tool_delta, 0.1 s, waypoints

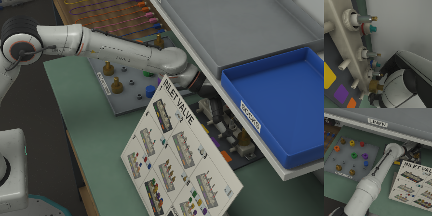R 206 1069 1044, 34 64 -69, 90 -2 43, 25, tips 21 34 177, 22 99 178, 9 62 104, -14 55 91, -30 55 84. Base. Camera 1130, -2 68 74, 100 3 0

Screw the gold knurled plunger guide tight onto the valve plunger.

R500500500500501500499t500500500i500500500m500500500r500501501l501500501 B500500500
